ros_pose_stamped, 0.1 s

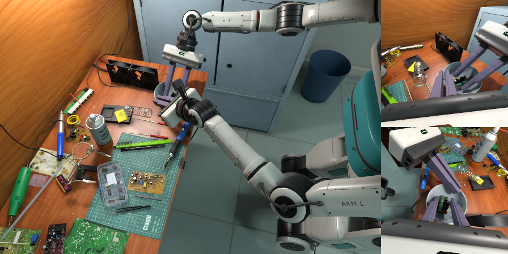R 644 -122 38, 13 62 -77, 99 -15 4, 38. L 680 -81 55, 68 -49 -55, -49 -86 16, 7. Camera 432 493 789, 13 -55 -82, -97 -23 0
right_pose: {position: {x: 0.6442, y: -0.1221, z: 0.0384}, orientation: {x: -0.710, y: -0.619, z: -0.268, w: 0.204}}
right_gripper: {position: 0.0375}
left_pose: {position: {x: 0.6802, y: -0.0808, z: 0.0548}, orientation: {x: 0.859, y: -0.191, z: 0.436, w: 0.187}}
left_gripper: {position: 0.0069}

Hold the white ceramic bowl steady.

right_pose: {position: {x: 0.6441, y: -0.1197, z: 0.0347}, orientation: {x: -0.710, y: -0.619, z: -0.269, w: 0.203}}
left_pose: {position: {x: 0.6802, y: -0.0810, z: 0.0548}, orientation: {x: 0.859, y: -0.192, z: 0.436, w: 0.187}}
left_gripper: {position: 0.0061}
